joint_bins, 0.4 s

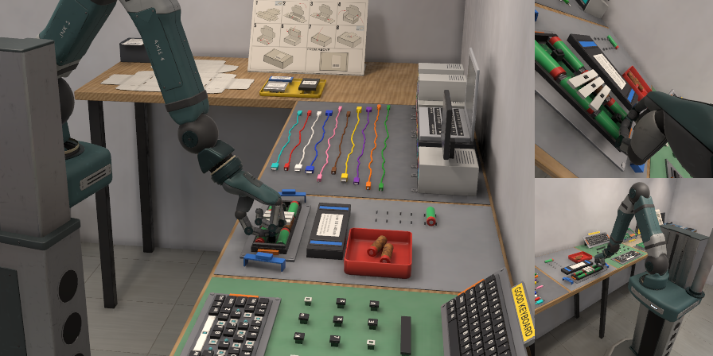R joints 88 26 135 -21 -12, 81 -456 23, -13 -8 -99, 20 -98 5, 0, tips 17 43 106, 19 52 107, 7 45 62. Torso joints 624. Base. Camera -1256 -999 681, 87 35 -35, 37 -93 0

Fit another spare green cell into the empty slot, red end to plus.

127 123 128 132 128 19 123 96 148 122 157 147 128 128 134 128 128 128 128
